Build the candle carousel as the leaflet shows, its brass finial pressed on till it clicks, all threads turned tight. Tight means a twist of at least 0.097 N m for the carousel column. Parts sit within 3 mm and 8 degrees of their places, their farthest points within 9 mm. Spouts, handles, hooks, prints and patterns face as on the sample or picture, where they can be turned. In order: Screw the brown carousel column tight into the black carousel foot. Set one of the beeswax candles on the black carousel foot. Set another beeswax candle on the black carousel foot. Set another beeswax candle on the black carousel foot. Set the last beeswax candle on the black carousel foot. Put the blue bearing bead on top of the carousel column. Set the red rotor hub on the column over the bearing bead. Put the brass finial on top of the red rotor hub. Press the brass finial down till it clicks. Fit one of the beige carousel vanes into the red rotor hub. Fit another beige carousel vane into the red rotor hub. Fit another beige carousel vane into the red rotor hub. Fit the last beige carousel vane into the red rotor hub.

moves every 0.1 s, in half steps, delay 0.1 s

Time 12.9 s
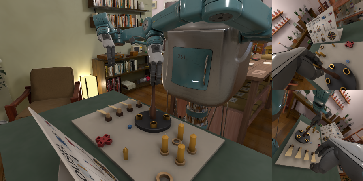C520 R469537444500600500530500405035t515522624i521572625m504572625e470513532 L517547396500600500487500599010t515467624i524442625m507443625e556483366

L499500498500522500500t503483495i498508497m499505498
L499500498500548500500t503485496m499504499e517472486
L499500496500574500500t503487496i498507498e534456475
L501500497500594500500t502488497i498506498m500503499
L499502498500604500500t502488497m500502499
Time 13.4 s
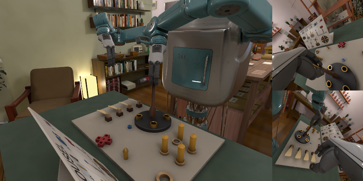C520 R469537444500600500530500405035t515522624i521572625m504572625e470512532 L516547396500600500527500596011t516468624i524441625m506443625e562477361

L499502498500608500500t501489497
L499502498500608500500
L500502500500606500500t501490497i499506498m500501500
L502502499502606499500t500490497e585514444
L502502499502606499500
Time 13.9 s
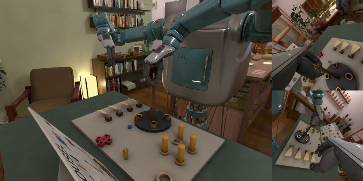C520 R469537444500600500530500405035t515522624i521572625m504572625e470512532 L516547396500600499595500531011t516467624i524440625m506443625e582479344

L502502499503594501500m500502499
L502502499503582501500
L500502500502576499500t500492498
L500502500500574500500
L500500500500574500500e496546491
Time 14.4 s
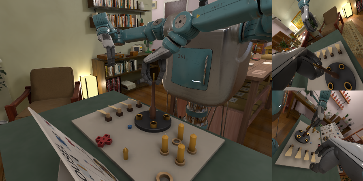C520 R468537444500600500530500405035t515522624i521572625m504572625e470512532 L516547396500600499588500453011t516467624i524440626m506442625e591482339

L500500500500578500500e488586489
L502502499502590499500e468596499
L502502499502600499500
L502502499500604500500
L502502499498606501500
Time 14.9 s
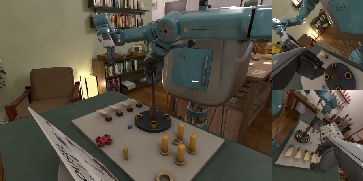C520 R468537444500600500530500405035t515522624i521572625m504572625e470513532 L516547396500600500527500404011t515467624i524440626m506441626e581501341

L503502501498608501500e417508552
L502502499500608500500e415488560
L502502499497608499500
L503500498497606499500e431484567
L503500498498606501500e440462566
